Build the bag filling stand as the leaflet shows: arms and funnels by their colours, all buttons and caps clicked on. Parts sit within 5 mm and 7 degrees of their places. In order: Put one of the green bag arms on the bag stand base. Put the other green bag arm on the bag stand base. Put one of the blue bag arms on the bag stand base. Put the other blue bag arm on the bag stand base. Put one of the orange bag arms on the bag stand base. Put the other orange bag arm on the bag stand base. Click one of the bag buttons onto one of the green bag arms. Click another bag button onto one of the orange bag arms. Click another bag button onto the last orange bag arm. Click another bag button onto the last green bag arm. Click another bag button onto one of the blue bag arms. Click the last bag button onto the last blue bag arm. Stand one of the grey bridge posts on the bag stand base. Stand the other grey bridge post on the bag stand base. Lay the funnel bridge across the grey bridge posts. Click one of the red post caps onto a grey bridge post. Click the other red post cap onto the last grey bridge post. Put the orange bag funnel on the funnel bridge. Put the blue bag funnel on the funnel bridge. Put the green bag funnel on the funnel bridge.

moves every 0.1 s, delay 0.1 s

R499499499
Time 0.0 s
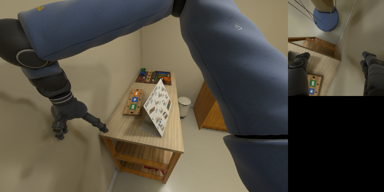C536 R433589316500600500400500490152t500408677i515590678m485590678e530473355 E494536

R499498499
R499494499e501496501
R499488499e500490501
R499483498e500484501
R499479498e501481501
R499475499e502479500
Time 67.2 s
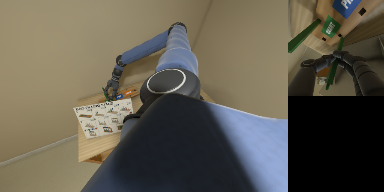C552 R419673390456579456584519450000t500487676i515500674m485514678e553553424 E432552

R499501502500501503500
R500502503501501504500
R500502502501501504500
R500502501
R500502500500501501500
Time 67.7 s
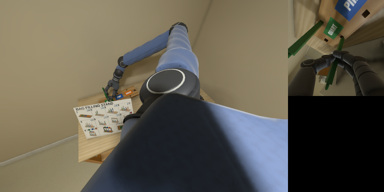C552 R418674392452577458583523448000t500487676i515500674m485513678e555553424 E432552

R499502499
R500503499500500501500
R500503499
R501503499
R501503499
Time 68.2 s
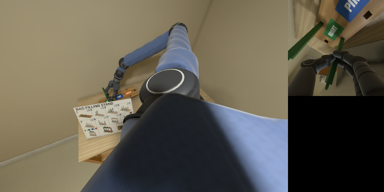C552 R418677392451576458582524448000t500487676i515500674m485513678e555554424 E432552

R501504499
R500504498
R500504498
R501503499
R501503499
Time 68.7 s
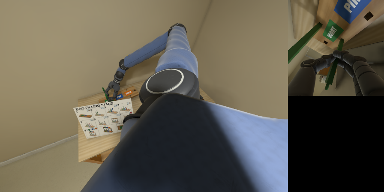C552 R417680392451576458582524448000t500487676i515500674m485513678e553555424 E432552

R501503499
R500503499
R500501498
R501498498
hold
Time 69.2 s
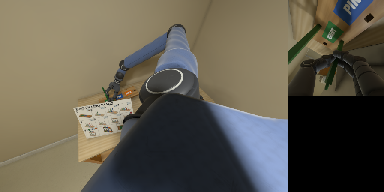C552 R417681393450576458582524448000t500487676i515500674m485513678e553556424 E432552

hold
hold
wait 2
Rt500507497i500498499m500488495
Rt500501500i500499500m500498500
Rt500499500i500501500m500501500
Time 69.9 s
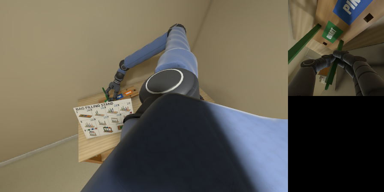C552 R418681392451576458582524448000t500487676i515500674m485513678e553555424 E432552

Rt500498500i500503500m500502500
Rt500497499i500504500m500503499
Rt500494499i500510501m500506499
Rt500494500i500514503m500506500
Rt500497501i500513503m500502501
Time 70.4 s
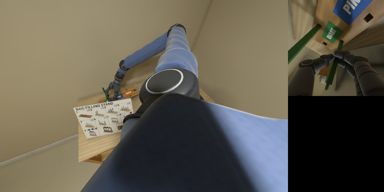C552 R418681392451576458582524448009t500481676i515507675m485519677e553555424 E432552

Ri500509503
R500497499
Ri500503501
hold
hold
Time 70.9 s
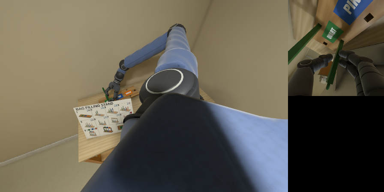C552 R417681393451576458582524448017t500479677i515518678m485520678e553555424 E432552

R506491502t500498500i500502500m500501500
R513484508t500499500i500501500m500500499
R526481516t500501500
R535484521t500501500
R540490523
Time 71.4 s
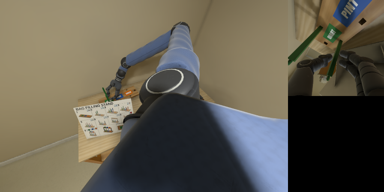C552 R423676396451576458582524448019t500478677i515520678m485520678e560552422 E432552

R539496521m500500501
R530499516
R521499511
R513499505
R508498503
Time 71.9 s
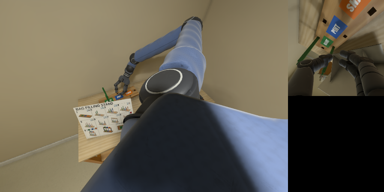C552 R440674406450576458582524448018t500479677i515520678m485520678e572545418 E432552

R505498501
R503498500
R502498499
hold
hold
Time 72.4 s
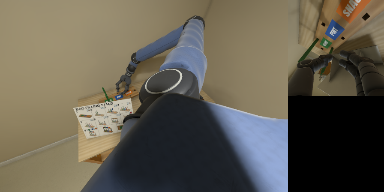C552 R443674408451576458582524448018t500479677i515520678m485520678e574544417 E432552

hold
B499499497
B498496486
B495492472
B492488458
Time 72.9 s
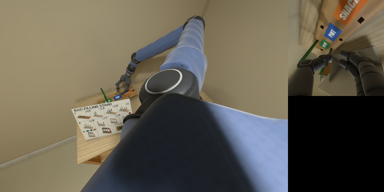C552 R443674408451576458582524448018t500479677i515520678m485520678e572544418 E432552

B490484446
B488481436
B486480429
B486479426
B486479427
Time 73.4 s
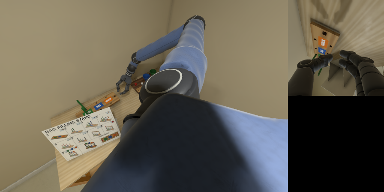C552 R443674408451576458582524448018t500479677i515520678m485520678e568544417 E432552

B486480431
B487482437
B490485447
B493488459
B495492473
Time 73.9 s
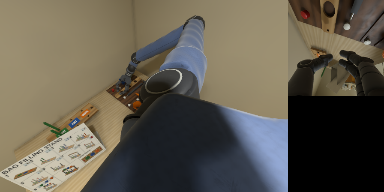C552 R442674407450576458582524448018t500479677i515520678m485520678e569544417 E432552

hold
hold
hold
hold
hold
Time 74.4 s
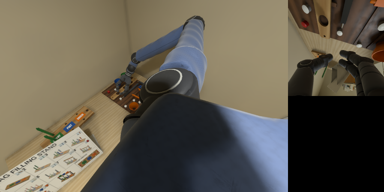C552 R443674408451576458582524448018t500479677i515520678m485520678e574544417 E432552

hold
hold
hold
hold
E502500
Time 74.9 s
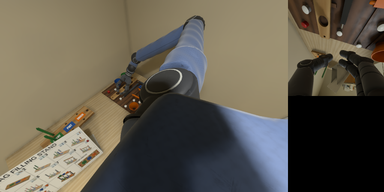C552 R443674408451576458582524448018t500479677i515520678m485520678e573544417 E432552

E518500
E547501
E581502
E605503
E612504
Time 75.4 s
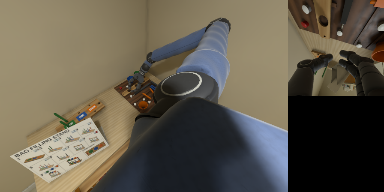C552 R480674416443576469569524432018t500479677i515520678m485520678e610544398 E444552

E599503
E569502
hold
hold
hold
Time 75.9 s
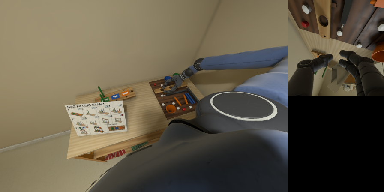C553 R556673409435576495535524410018t500479677i515520678m485520678e667544339 E468553

hold
hold
hold
R511499497501499499500
R524499495503496498500
R538500492509490494500
